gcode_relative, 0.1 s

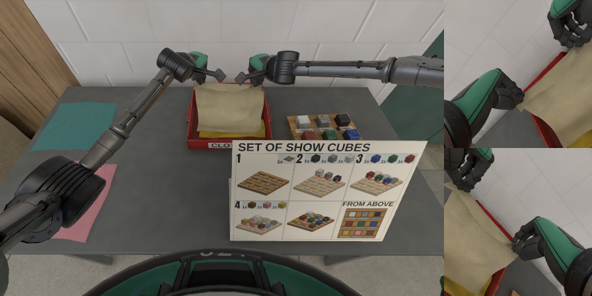R 659 -111 183, 32 -2 -95, 92 25 31, 0, tips 16 40 123, 21 55 124, 4 53 125, -13 50 122, -27 52 109. L 661 69 188, 32 1 -95, -92 25 -31, 0, tips 13 -41 124, 21 -49 125, 3 -50 126, -13 -47 122, -27 -49 109. Base. Head 0 54. Camera 79 0 619, 58 0 -82, 0 -100 0

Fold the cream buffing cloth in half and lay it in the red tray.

T1 G91 G1 X7.0 Y-0.1 Z-8.3 A0.0 B-0.3 C0.0 S0.0
T2 G91 G1 X8.0 Y0.0 Z-8.9 A0.0 B-0.4 C0.0 S0.0
